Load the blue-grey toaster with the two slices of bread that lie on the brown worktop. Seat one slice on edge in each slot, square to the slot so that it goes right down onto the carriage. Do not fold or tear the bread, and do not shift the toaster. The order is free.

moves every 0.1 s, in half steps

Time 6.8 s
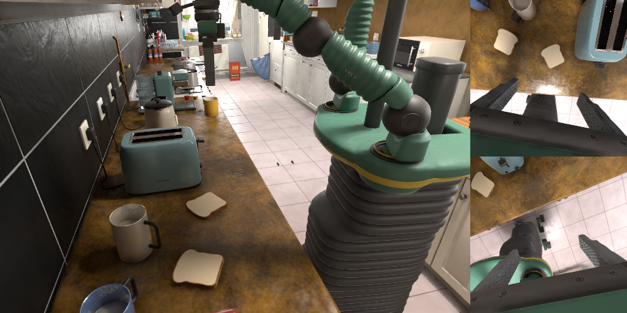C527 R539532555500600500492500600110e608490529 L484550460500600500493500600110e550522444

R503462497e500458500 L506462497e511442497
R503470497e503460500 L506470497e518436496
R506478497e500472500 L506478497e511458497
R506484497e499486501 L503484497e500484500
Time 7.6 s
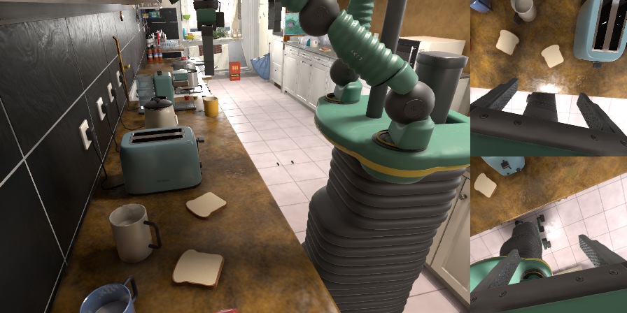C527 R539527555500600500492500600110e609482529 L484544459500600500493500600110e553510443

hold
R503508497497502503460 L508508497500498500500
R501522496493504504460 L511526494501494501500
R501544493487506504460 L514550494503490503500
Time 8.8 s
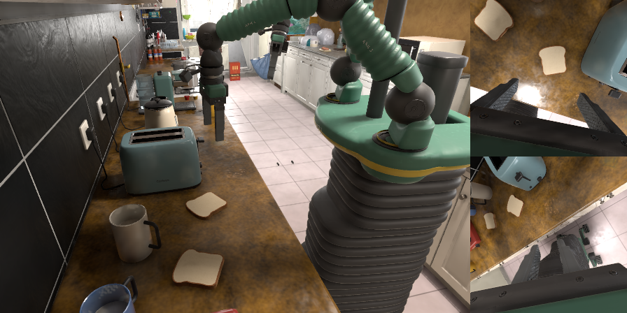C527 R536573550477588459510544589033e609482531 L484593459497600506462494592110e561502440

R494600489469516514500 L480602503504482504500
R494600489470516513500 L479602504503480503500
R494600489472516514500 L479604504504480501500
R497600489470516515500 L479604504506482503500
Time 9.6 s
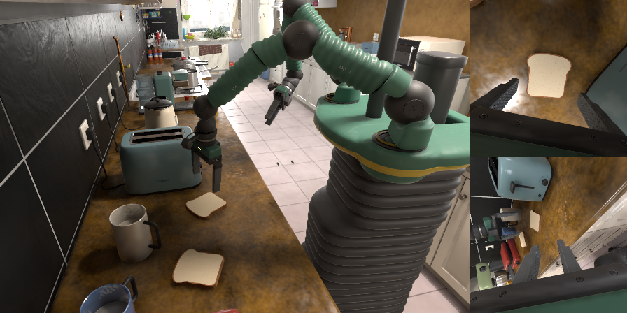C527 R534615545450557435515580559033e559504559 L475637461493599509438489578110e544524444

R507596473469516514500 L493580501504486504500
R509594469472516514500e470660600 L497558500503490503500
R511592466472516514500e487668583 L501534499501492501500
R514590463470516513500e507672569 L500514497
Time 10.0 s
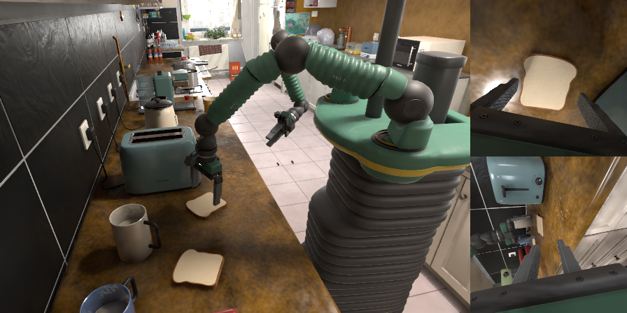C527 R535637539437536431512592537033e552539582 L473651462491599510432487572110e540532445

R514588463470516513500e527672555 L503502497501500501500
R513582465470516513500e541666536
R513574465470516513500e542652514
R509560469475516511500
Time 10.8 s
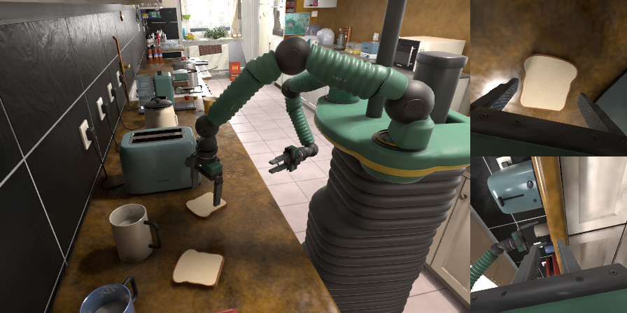C527 R538663529422500438500600500033e566591588 L474651461490599510432486572110e540533445

R503498497500502500500
hold
hold
hold
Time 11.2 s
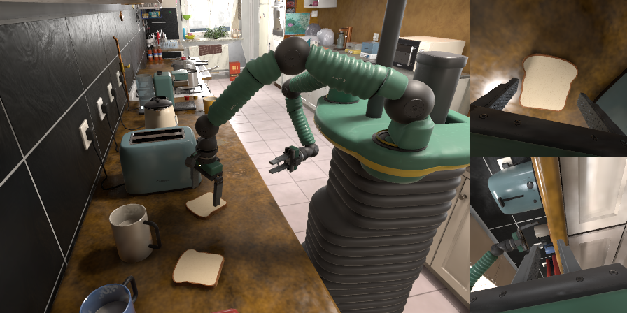C527 R538663529421500439500600500033e567591588 L474651461490599510432486572110e540533445

hold
R503496497 L503494497
R504494496 L504494496
L504494496
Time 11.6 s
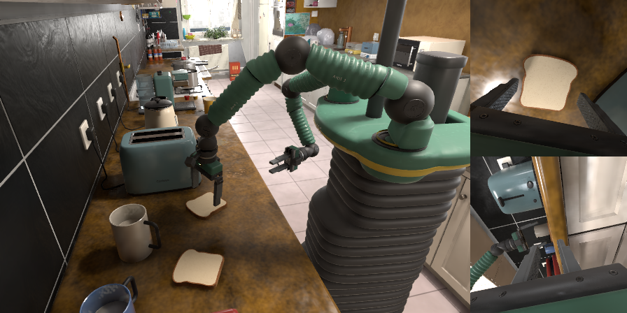C527 R538663528421500439500600500033e567591589 L474651461490599510432486572110e540533444

hold
hold
hold
L503516500
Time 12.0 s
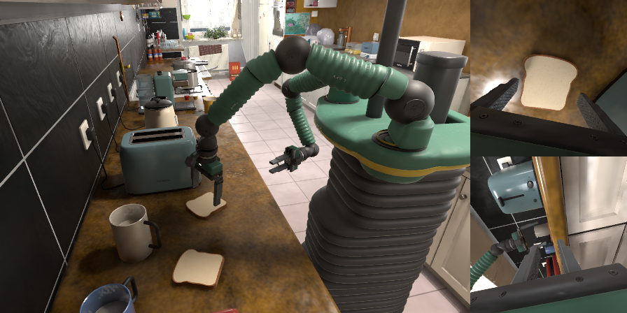C527 R538663528421500439500600500033e567591589 L474651461490599510432486572110e540532444

L503532500
L501538501
L501536501
L500528503
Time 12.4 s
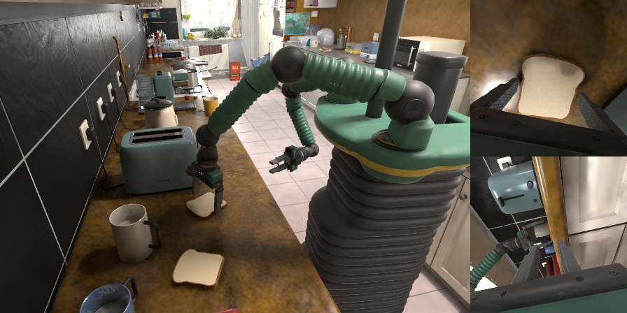C527 R538663528421500439500600500033e567591589 L474659462491599510432486572110e538539445

L497516506500500500500
L499508504
L500502503499500499500
hold
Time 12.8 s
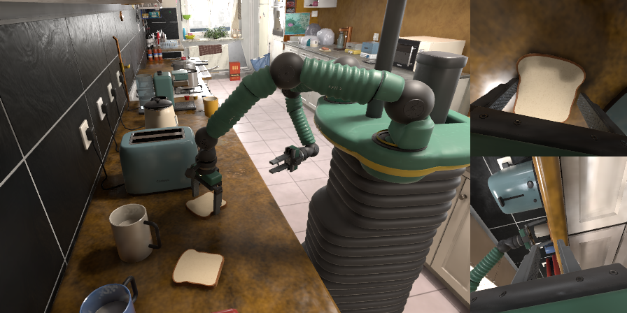C527 R538663528421500439500600500033e567591589 L473662463492599509432487572110e537542446

hold
hold
L501502496492500494500
L500508497484500487500
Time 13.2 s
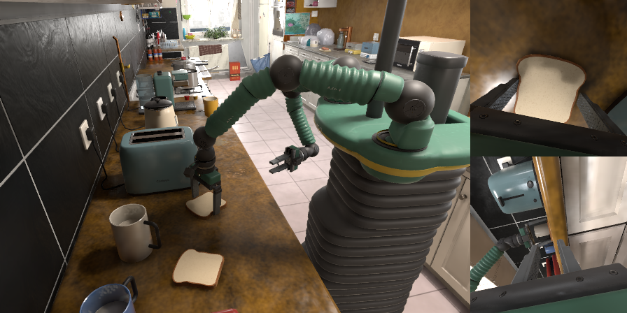C527 R538662528421500439500600500033e567591589 L473663463495600505431493572110e537544448

L501508499486500489500
L501504499492500491500
hold
hold
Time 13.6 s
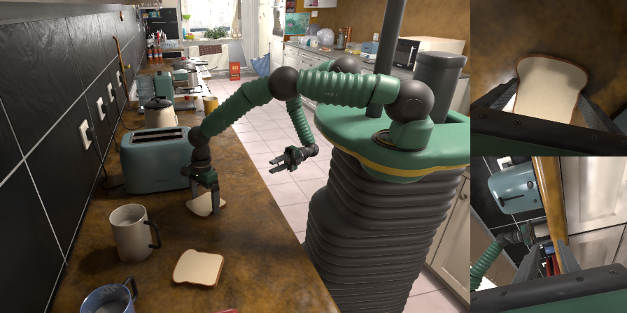C527 R538663528421500439500600500033e567591589 L472664463500600500431501573110e537552451

hold
L503496497500500503489
hold
L503496500500500500500
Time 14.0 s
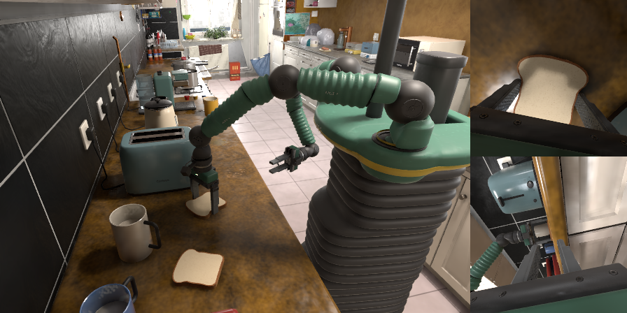C527 R538663528421500439500600500033e567591589 L472664463499600500431500573099e537551451

hold
L503498497
Le493504476
Le489504460
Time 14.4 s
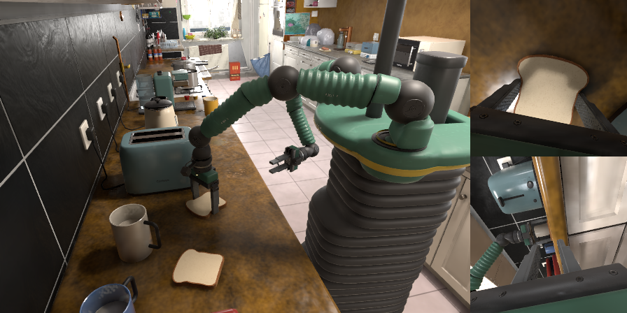C527 R538663528421500438500600500033e567591589 L473664463500600499431500573099e536551449

Le492504460
Le493508465
Le493512462
R501496499 Le493516459
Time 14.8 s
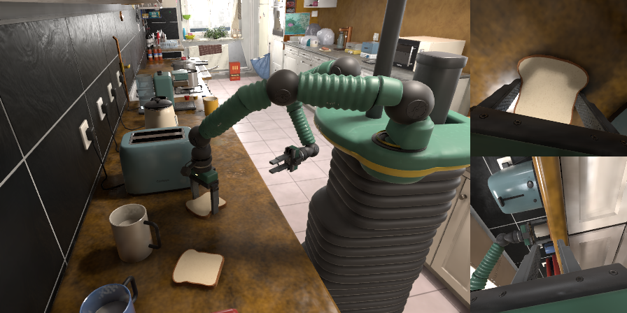C527 R538662528421500438500600500033e567591589 L472664463500600500431500573099e534552440

Le493520462
Le494524463
Le497524466
L506498500e499520473
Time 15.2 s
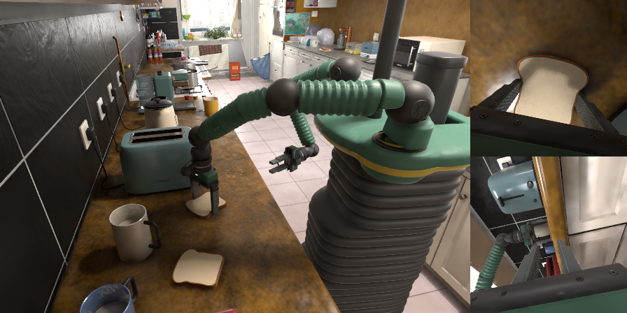C527 R538663528421500439500600500033e567591589 L473664463500600500431500573099e533556432

L514496506500498500500
L527496516500494500500
L539498528500492500500
L554496540500488500500
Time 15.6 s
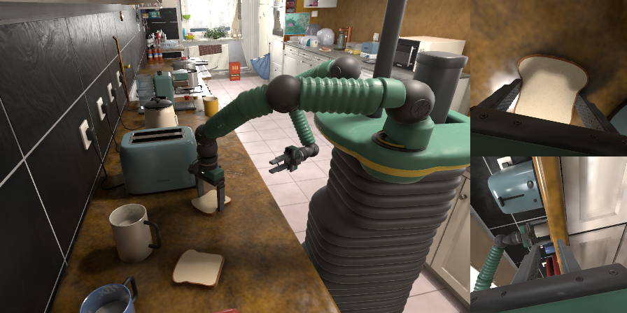C527 R538662528421500438500600500033e567591589 L479664468500600499428500569099e533553431

L568496551500484500500
L575498558500482500500
L575498564500482500500
L573496565501482499500e510474538
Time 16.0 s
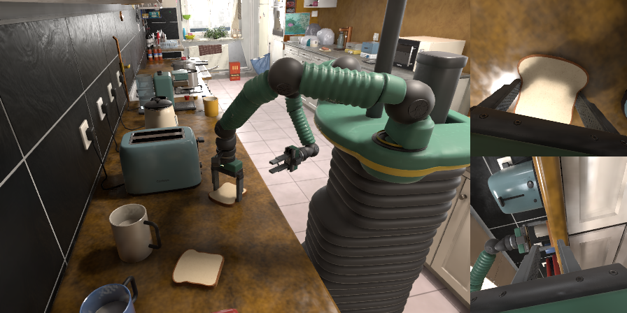C527 R538662528421500438500600500033e567591589 L494664481499600499419500559099e535544438

L572496570501482499500e511480540
L569498570500482500500
L566498572500482500500
L563496575501482499500
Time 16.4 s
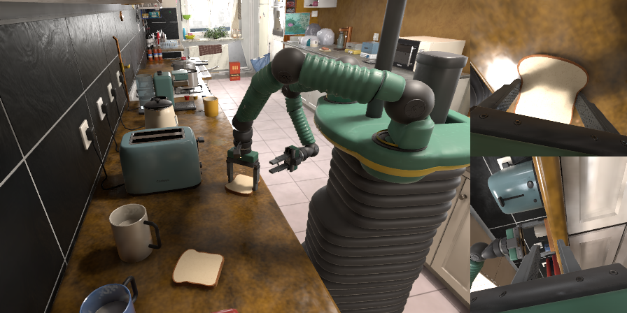C527 R538662528421500439500600500033e567591589 L509664497500600499412500547099e538540449

L561498575501482499500
L553498568500484500500e515506547
L544498558500486500500e511512537
L532498541501490501500e508510528
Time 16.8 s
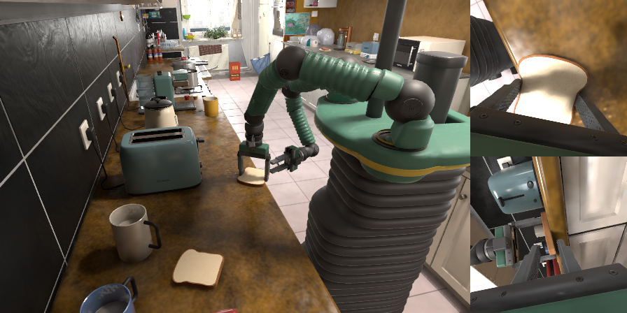C527 R538662528421500439500600500033e567591589 L519664511500600499407500536099e542540459

L521498527501494501500e506508517
L514496514
hold
hold
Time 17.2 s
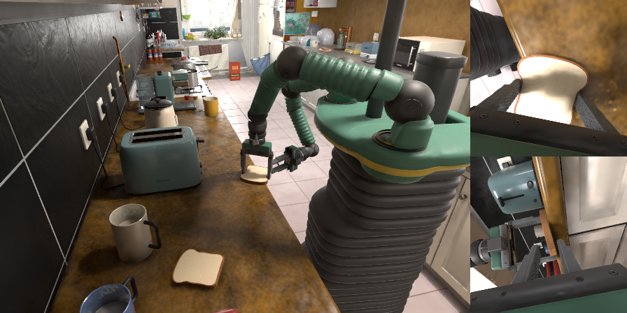C527 R538662528421500438500600500033e566591589 L521664514499600500406499535099e543541462

hold
R496498496
R487500490
R479500482500498500500
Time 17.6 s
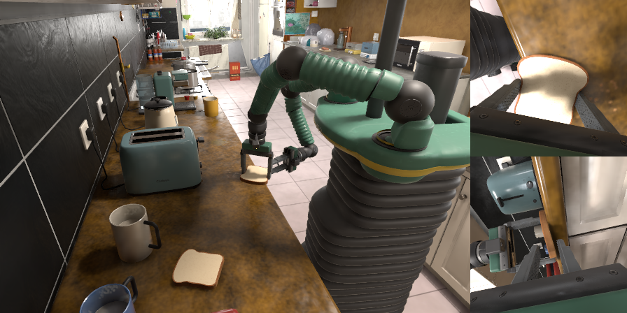C527 R536663527421500438500600500033e566591588 L521664514499600500406500535099e543541462

R473498476500498500497
R472498477500498500496
R475498480
R483498483500500500497
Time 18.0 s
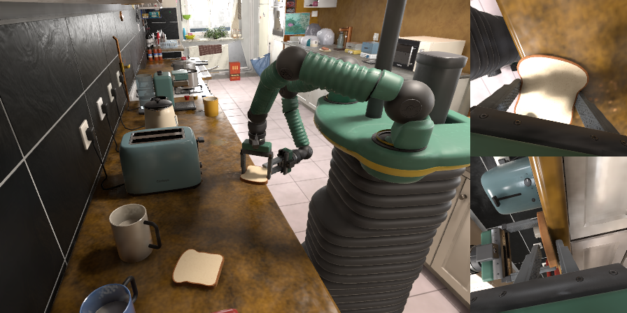C527 R530663523422500437500600500029e563591586 L521664513499600500406500535099e543541462

R492498489
R497496494500500500497
hold
R501498499500500500497
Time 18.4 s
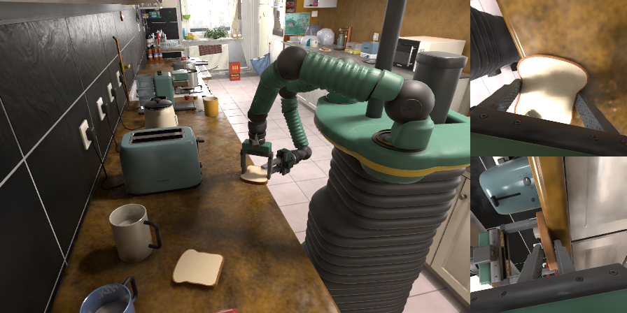C527 R528663522422500437500600500020e562591586 L521664513499600500406500535099e543541462

hold
R501496499500500500497
hold
R504496499500500500497
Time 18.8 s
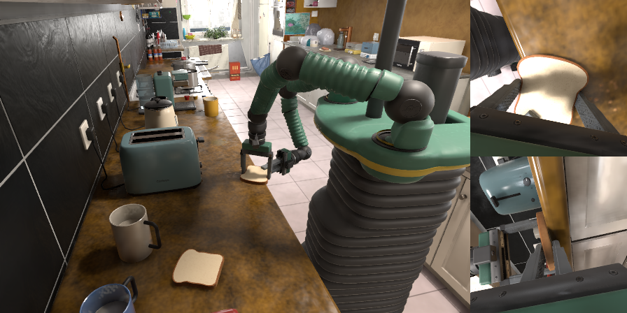C527 R528663522422500437500600499014e562591586 L521664514499600500406500535099e543541462

hold
R501498499500500500497
hold
hold
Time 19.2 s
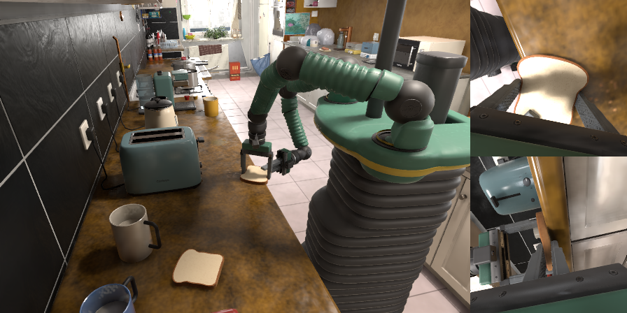C527 R528663522422500437500600499012e562591586 L521664513499600500406500535099e543541462

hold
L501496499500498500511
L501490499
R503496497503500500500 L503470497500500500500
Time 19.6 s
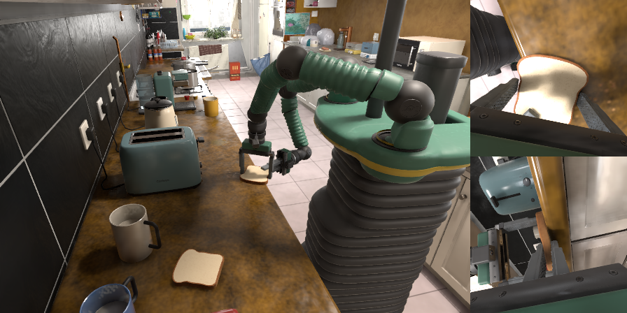C527 R528663522422500437500600500012e562591586 L521663514500600500406500534110e543540462

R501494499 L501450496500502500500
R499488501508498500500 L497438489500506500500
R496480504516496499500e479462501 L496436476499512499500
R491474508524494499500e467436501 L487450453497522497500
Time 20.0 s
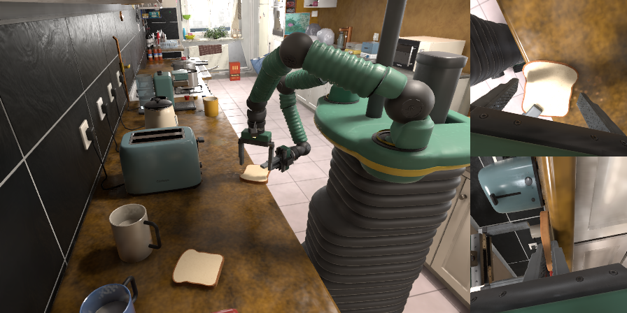C527 R528661523423504436501600506012e560586586 L520652511500600499408500539110e544532457

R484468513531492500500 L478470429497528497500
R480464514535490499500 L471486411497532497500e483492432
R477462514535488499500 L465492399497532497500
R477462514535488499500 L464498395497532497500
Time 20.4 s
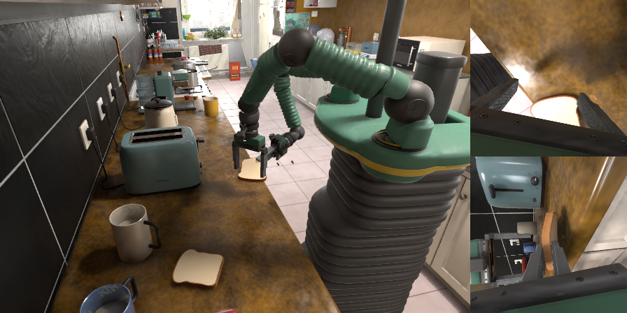C527 R523653527429524434500594534014e552566586 L512648491501600497421503561110e541528443

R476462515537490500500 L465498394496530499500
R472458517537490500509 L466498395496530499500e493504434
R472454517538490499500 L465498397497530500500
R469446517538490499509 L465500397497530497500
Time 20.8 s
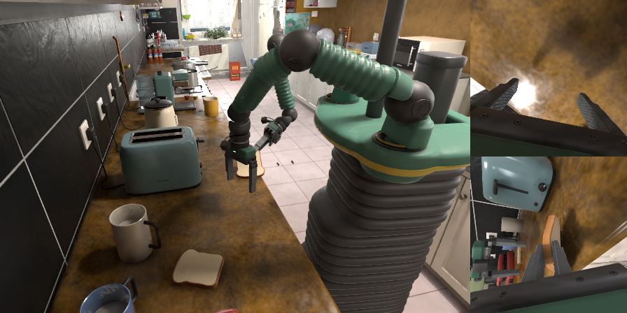C527 R516645531434543439498581559016e547541578 L504648469501600495437505578110e540528428

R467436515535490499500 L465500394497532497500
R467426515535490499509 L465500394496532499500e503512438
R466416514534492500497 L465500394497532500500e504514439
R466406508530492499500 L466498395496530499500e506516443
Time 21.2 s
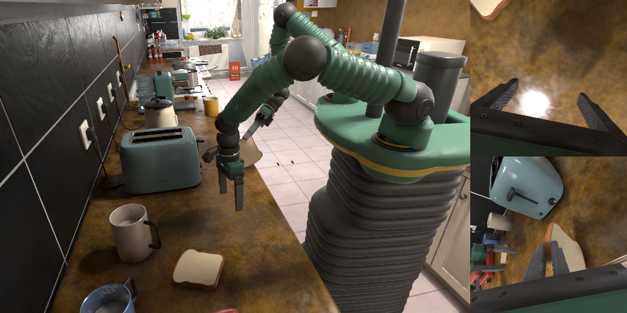C527 R508629534439559448494563578012e551514562 L495649446501600492458507590110e541530414

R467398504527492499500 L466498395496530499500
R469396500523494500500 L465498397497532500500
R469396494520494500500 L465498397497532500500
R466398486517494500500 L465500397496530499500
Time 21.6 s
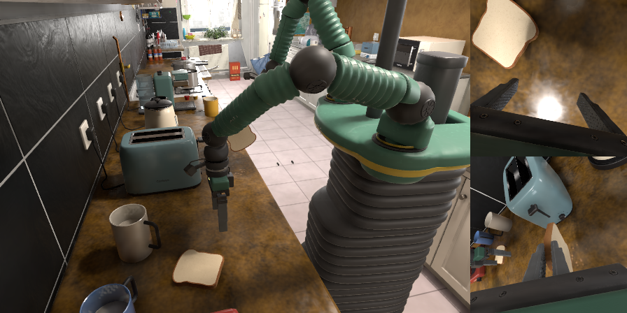C527 R501607534442568456491549587012e568492545 L487649424500600490480510598110e543533403

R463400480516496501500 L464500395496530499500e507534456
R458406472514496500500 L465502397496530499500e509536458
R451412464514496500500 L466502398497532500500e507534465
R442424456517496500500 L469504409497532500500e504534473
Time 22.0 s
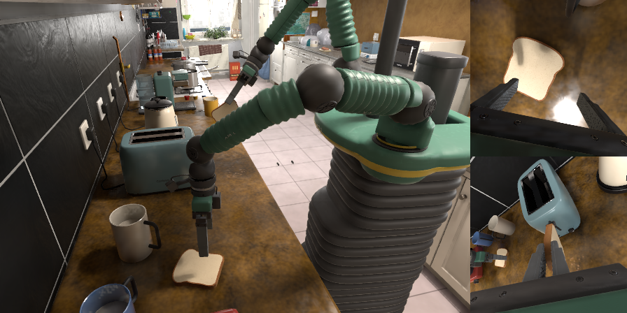C527 R493590529443573461489540591012e583485534 L480650404500599488500512599110e544540394

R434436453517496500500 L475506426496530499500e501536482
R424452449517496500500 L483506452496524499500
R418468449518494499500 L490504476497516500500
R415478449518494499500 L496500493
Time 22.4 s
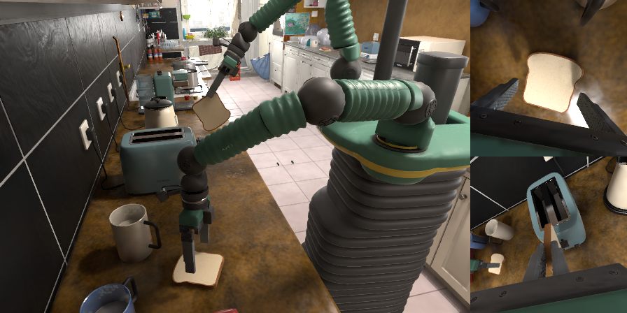C527 R476579517446578470485527595012e580486529 L475652392499599487518513597110e544546391

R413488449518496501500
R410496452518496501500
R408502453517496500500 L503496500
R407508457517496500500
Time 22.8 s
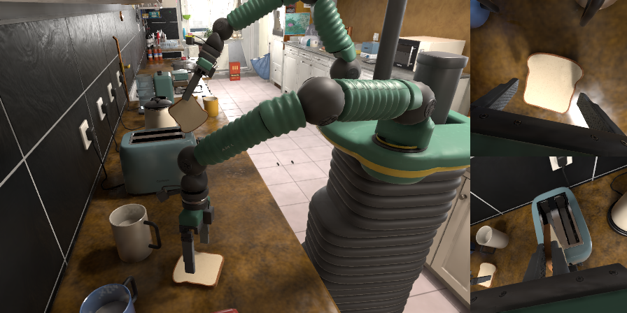C527 R453578505448583480481512597012e565493522 L475652392498599486519514597110e545546391

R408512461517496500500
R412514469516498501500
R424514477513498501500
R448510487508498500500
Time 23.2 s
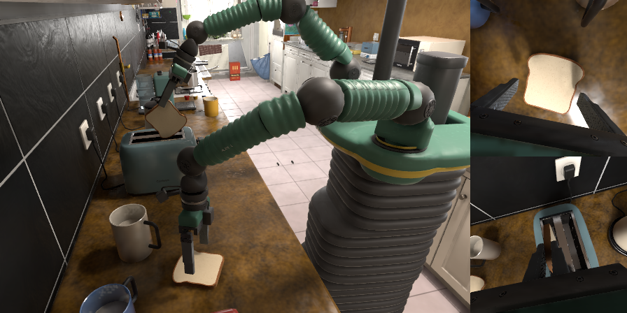C527 R436581499448585487479502598012e549507513 L475652392498599487519514597110e545546391

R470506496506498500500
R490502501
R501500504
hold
